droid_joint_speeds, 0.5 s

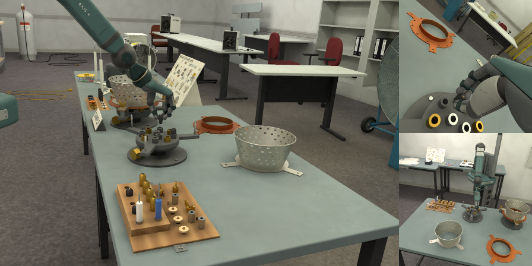R joints -57 37 102 1 9, 381 534 123, -4 10 -99, 64 77 5, 9, tips 15 34 124, 24 58 125, 7 59 125. Torso joints 640. Base. Camera 1054 -402 459, -46 83 -32, 86 50 5

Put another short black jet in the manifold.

[-0.03, 0.03, -0.02, -0.01, 0.01, 1.00, -0.001, 0.000, 0.003, 0.000, 0.000, 0.000, 0.000, 0.000, 0.000, 0.000, 0.000, 0.000, 0.000]
